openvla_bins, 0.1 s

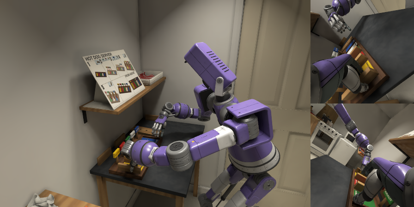R 28 212 1320, -17 98 -6, -39 -13 -91, 68, tips 15 5 124, 21 88 125, 4 89 125, -13 89 121. L -126 373 1144, -25 89 39, -34 30 -89, 24, tips 14 -26 125, 21 -65 125, 4 -65 125, -13 -65 122. Base. Camera 792, -2 -94 -34

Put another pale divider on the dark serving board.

128 128 128 128 128 128 182 128 128 128 128 128 128 128 128 128 128 128 128 128 128 128 128 128 128 75 128 127 128 128 128 128 128 128 128 128 128 128 128 128 128
